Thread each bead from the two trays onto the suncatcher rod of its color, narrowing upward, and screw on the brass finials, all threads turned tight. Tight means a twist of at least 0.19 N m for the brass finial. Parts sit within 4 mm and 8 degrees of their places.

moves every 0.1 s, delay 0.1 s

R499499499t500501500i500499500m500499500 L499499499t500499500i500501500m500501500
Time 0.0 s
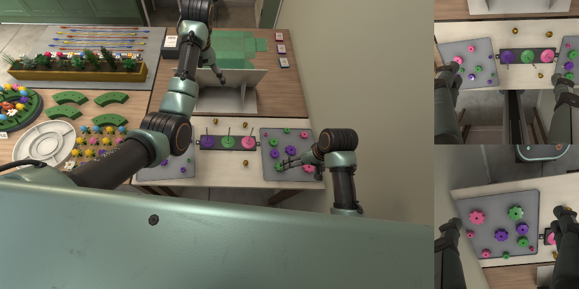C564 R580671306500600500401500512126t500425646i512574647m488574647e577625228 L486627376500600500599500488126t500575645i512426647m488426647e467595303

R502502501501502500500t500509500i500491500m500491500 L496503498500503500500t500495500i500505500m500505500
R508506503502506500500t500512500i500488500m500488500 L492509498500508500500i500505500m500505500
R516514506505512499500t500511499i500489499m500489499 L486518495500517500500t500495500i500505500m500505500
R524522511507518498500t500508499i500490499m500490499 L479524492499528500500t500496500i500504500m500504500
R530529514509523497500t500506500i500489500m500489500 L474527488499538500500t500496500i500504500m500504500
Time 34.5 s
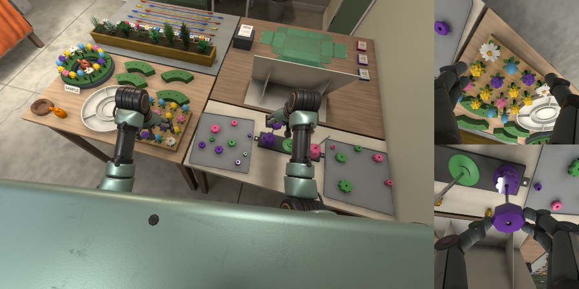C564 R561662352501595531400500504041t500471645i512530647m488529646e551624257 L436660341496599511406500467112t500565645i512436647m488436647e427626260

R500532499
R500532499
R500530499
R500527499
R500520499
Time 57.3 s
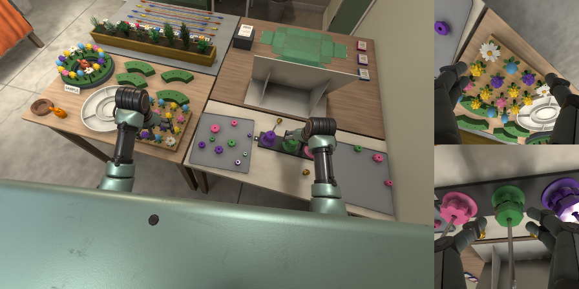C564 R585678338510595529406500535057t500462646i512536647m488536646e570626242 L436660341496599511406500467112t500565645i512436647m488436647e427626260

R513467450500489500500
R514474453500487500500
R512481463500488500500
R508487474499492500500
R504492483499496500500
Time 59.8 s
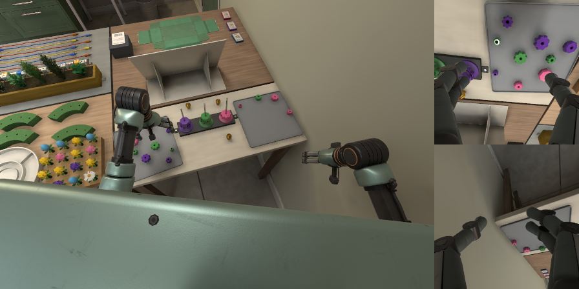C564 R591661311504595530401500512057t500462646i512536647m488536646e599613218 L436660342496599511406499467112t500565645i512436647m488436647e424626259

B495490462
B497493474
B499497486
R498499500500500500500
hold
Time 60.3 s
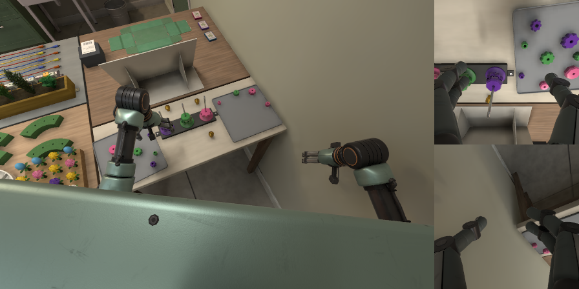C564 R591661312504595530401500512057t500462646i512536647m488536646e599613216 L436660342496599511406499467112t500565645i512436647m488436647e426626261

hold
hold
hold
hold
hold
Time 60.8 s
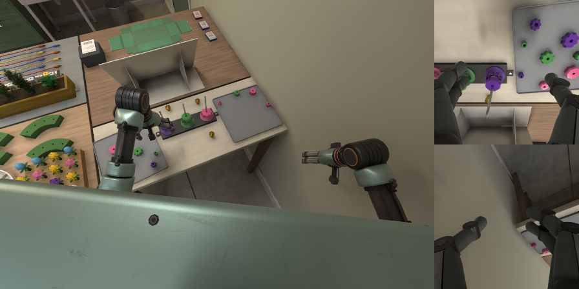C564 R591661311504595530401500512057t500462646i512536647m488536646e600612215 L436660342496599511406500467112t500565645i512436647m488436647e426626260

hold
hold
L498500499t500499500
L491502498t500489500i500508500m500508500
L482505498501500500500t500487500i500511500m500511500
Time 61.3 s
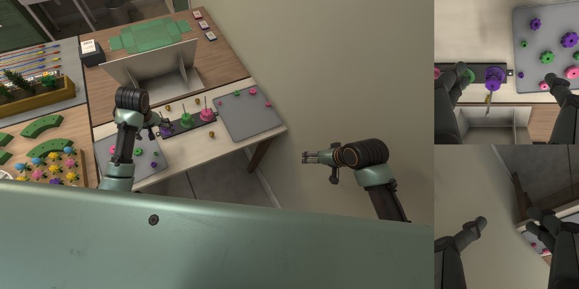C564 R591661311504595530401500512057t500462646i512536647m488536646e600612215 L436661342496599511406500467111t500564645i512437647m488437647e426626260

L467511498502499501500i500511500m500511500
L454516498504499501500t500494500i500511500m500511500
L445519497505499501500i500511500m500511500
L440521497506498502500t500496500i500504500m500504500
L439522497506498502500t500494500i500504500m500504500
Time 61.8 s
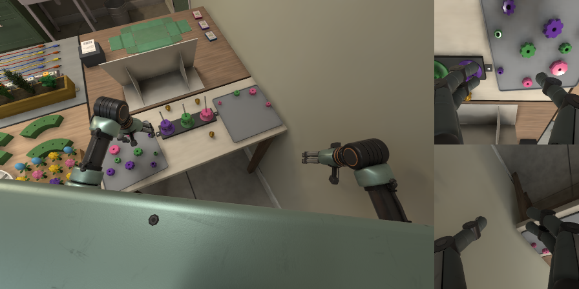C564 R591661311504595530401500512057t500462646i512536647m488536646e600612215 L414668341494598516406500466080t500551646i512454647m488454647e405620255

L440522497507498502500t500501500
L443523497506498502500t500489500i500512499m500512499
L447525497505499502500t500497500i500502500m500502500
L457523497504499502500t500497500
L466521497504499502500t500501500i500496500m500496500
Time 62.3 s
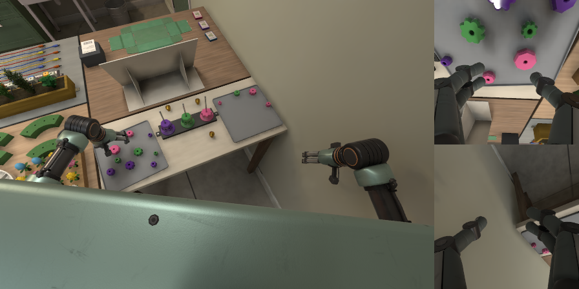C564 R591661311504595530401500512057t500462646i512536647m488536646e601612215 L384682341490596526407500463066t500544646i512460647m488460647e385607249

L478516498
L487511498
L495505499
hold
hold
